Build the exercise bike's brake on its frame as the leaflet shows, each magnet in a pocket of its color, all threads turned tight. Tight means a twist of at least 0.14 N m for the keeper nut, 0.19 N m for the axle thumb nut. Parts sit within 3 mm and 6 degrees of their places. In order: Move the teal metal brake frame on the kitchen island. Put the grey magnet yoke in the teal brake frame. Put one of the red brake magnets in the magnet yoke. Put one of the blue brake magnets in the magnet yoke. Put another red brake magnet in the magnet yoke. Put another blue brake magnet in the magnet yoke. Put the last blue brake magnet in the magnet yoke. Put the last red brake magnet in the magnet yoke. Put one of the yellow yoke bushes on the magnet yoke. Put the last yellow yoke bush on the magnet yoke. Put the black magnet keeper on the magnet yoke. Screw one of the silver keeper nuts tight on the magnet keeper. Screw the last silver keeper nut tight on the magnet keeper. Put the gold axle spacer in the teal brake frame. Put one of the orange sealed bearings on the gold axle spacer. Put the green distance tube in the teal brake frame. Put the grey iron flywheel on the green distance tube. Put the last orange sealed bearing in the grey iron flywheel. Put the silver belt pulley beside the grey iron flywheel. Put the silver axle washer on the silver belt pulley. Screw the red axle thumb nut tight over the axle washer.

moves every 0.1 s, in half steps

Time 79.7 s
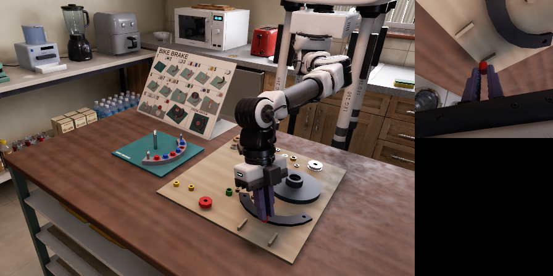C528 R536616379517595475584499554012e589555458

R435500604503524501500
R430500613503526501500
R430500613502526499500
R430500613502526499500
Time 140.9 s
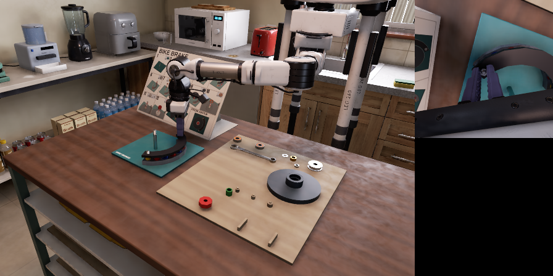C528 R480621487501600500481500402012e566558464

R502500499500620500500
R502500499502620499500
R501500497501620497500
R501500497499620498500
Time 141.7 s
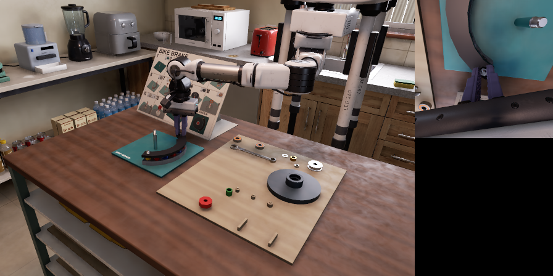C528 R480621487501600500407501536012e567560463

R501500497499620498500e502510499
R501500497500620500500
R501500497500620500500
R499500498499614498510
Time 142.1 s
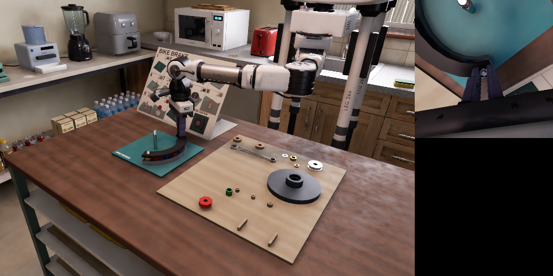C528 R480621487501600500467500594012e567562463

R499500498499572498500
R499500498500528500500
hold
hold
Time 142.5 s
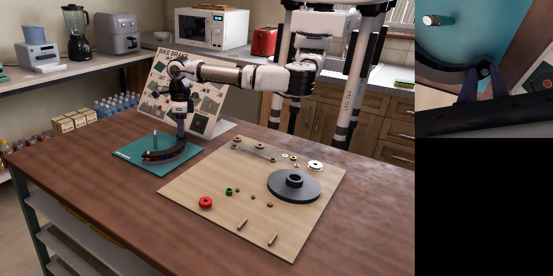C528 R480621486501600500499500600022e567562463

hold
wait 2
R500500500500452500500
R500500500500402500500
R500500500500380500500
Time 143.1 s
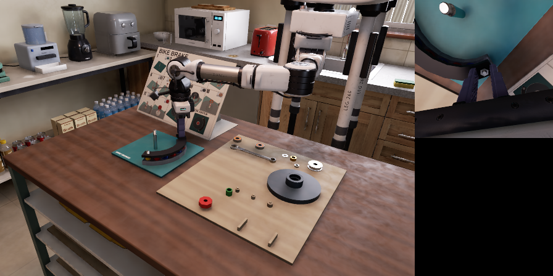C528 R480621486501600500466501594022e567562463

R500500500500380500500
R500500500500380500500e502502499
R500500500498380501500
R500502500498380501500
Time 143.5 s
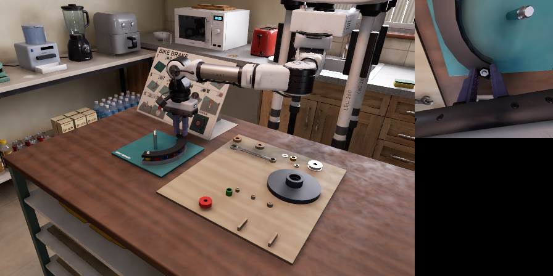C528 R480621486501600500411501545022e567561463

R500502500500380500500
R500500500500380500500
R500498500500380500500
R500498500499380503500
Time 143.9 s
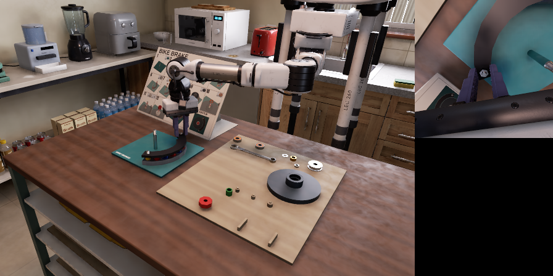C528 R480622486502600500413501451022e566560463

R500500500498380501500
R500500500500380500500
R500500500500380500500
R500500500498380501500
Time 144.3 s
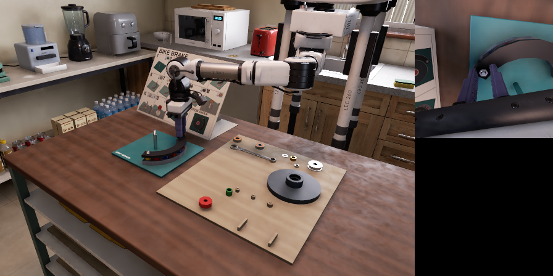C528 R480622486502600500482500402022e566557464

R500500500498380501500
R500500500501380502500e502498499
R500500500501380502500
R500500500500380500500
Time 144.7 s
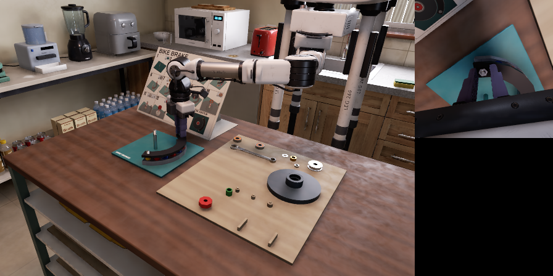C528 R480622486501600500564500423022e567556464

R500500500497380499500
R500500500498378501500
R501500502498380501500
R500500500500380500500
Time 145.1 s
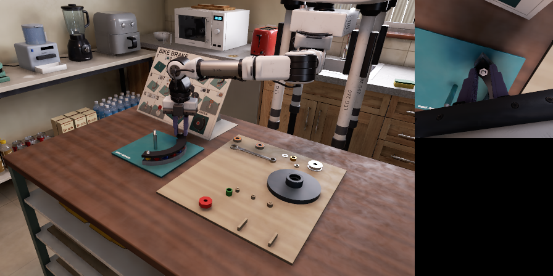C528 R480622486501600499600499499022e566553464

R498500501500388500478
R500500500500428500500
R500500500500472500500
hold
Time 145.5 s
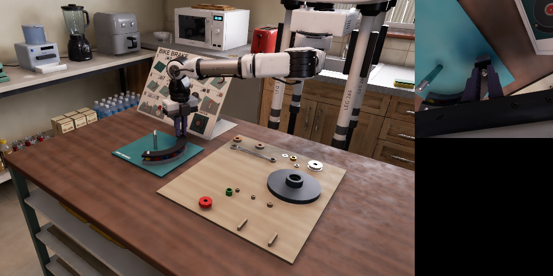C528 R480622487501600500586499551012e566551465

hold
hold
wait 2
R500500500500546500500
R500500500500592500500
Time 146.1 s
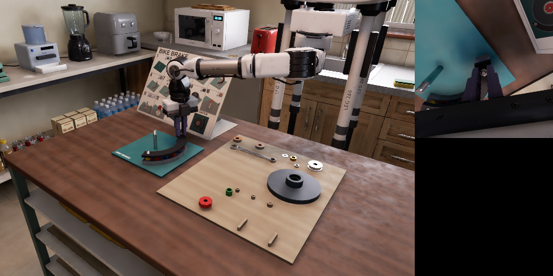C528 R480622487501600500591499541012e566551465

R500500500500612500500e505518496
R500500500500612500500
R500500500502614499500
R500500500502614499500
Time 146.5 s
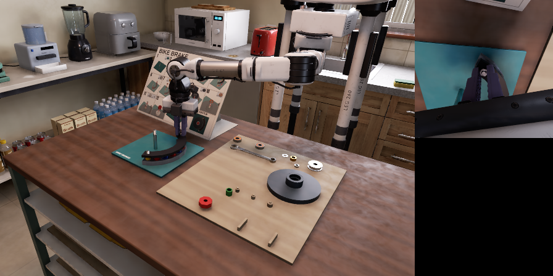C528 R480622487501600500592499461012e566555464

R502500499500612500500
R502500499500612500500
R502500499500614500500
R502500499502614499500
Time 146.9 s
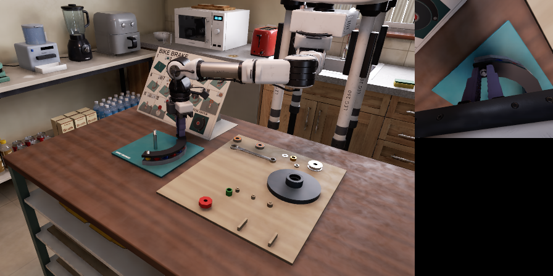C528 R480622487501600500534499406012e567557464

R502500499501614497500
R502500499499614498500
R502500499499612498500
R502500499500612500500
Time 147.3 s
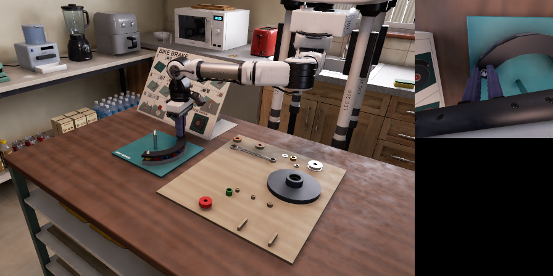C528 R480622487501600500463500407012e567558464

R501500497500614500500
R501500497501614497500e497516499
R501500497499614498500
R501500497500612500500
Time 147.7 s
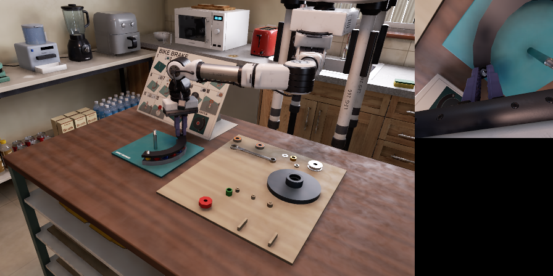C528 R480622487501600500404501473012e567561463

R501500497500612500500
R501500497499610498500
R501500497499588498500
R501500497499566498500
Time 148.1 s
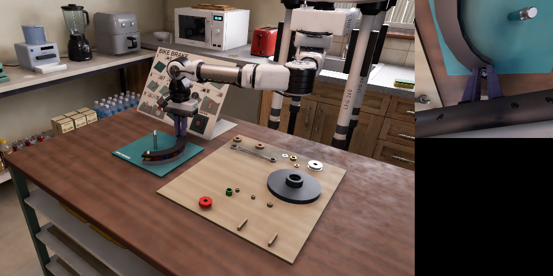C528 R480622487501600500411501546012e567561463

R501500497499554498500
R501500497500552500500
R501500497500550500500
R501500497499548498500
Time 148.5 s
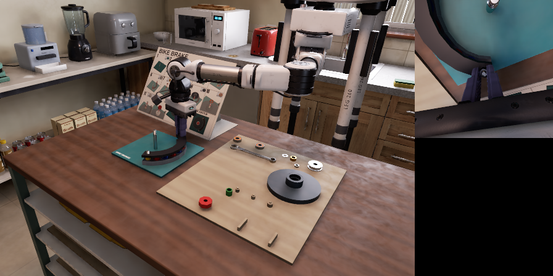C528 R480622487501600500435501576012e567561463

R501500497499538498500
R501500497500526500500
R501500497500518500500
R501500497500518500500
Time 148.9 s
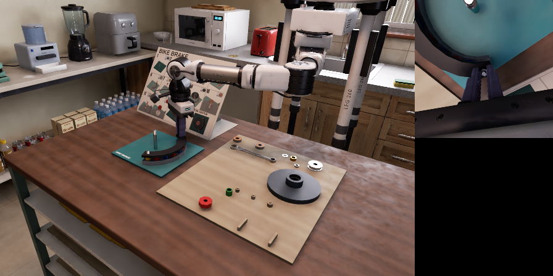C528 R480622487501600500453500588012e567562463

R501500497500518500500
R500500500500496500500
hold
hold
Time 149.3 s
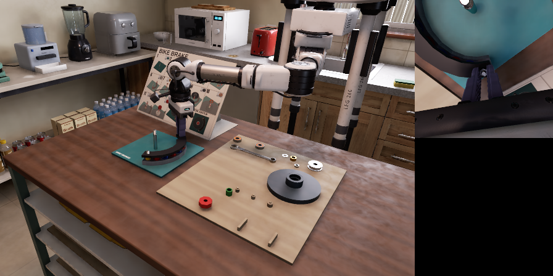C528 R480622487501600500455500589012e567562463

hold
hold
R500500500500504500500
R500500500500510500500
R500500500500510500500
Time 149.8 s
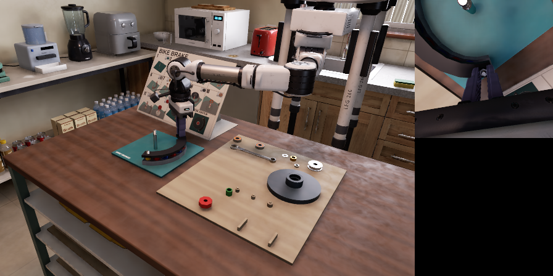C528 R480622487501600500458500591012e567562463

hold
hold
R500500500500502500510
hold
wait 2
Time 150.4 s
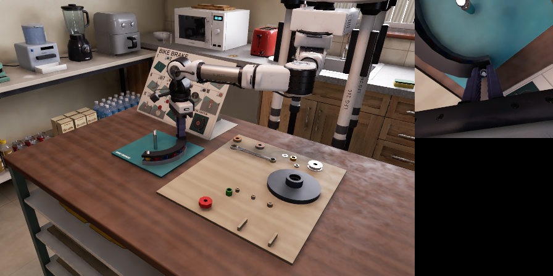C528 R480622487501600500458500591016e567562463

hold
hold
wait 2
R500484500
R504470498500498500500
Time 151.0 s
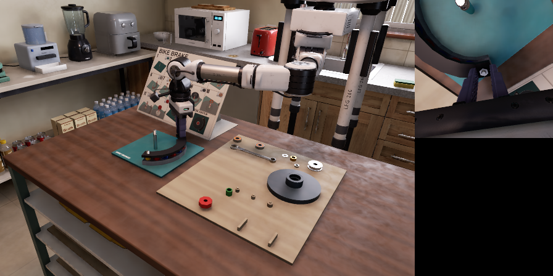C528 R480621487501600500459500591022e567561463

R515468495500486500500
R533476490500472500505
R555486481500450500500
R575496477500432500500
